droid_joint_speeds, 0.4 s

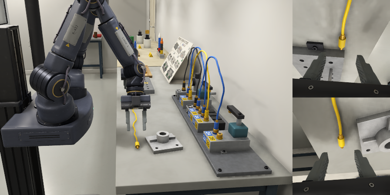R joints -47 42 -43 122 -35 40 -49, 370 -246 919, 0 -50 -87, 100 0 0, 48. L joints -53 53 -65 123 -7 28 -83, 370 302 916, 0 50 -87, -100 0 0, 56. Torso joints 541. Base. Camera 322 -1176 1364, 9 94 -33, 100 -9 0

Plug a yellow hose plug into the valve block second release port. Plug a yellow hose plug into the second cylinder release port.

[0.19, 0.33, 0.01, 0.02, -0.08, -0.39, 0.13, 0.75, 0.26, 0.23, 0.21, 0.00, 0.05, -0.30, 0.08, 0.74, 0.001, 0.000, 0.000, 0.000]
